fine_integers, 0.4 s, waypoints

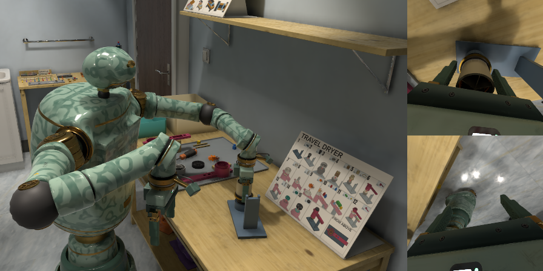R 397 -300 217, 0 0 -100, 0 -100 0, 110. L 552 162 76, 0 0 -100, 19 -98 0, 80. Base. Camera 664 -1049 792, -20 90 -38, 97 23 3
39695,-30044,21749,31388,25,-15,11000,55240,16199,7557,31273,2941,3,8003,0,0,0

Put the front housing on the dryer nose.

39686,-30034,21753,31388,24,-14,11000,55058,16402,14576,31255,2932,25,8003,1,2,-2
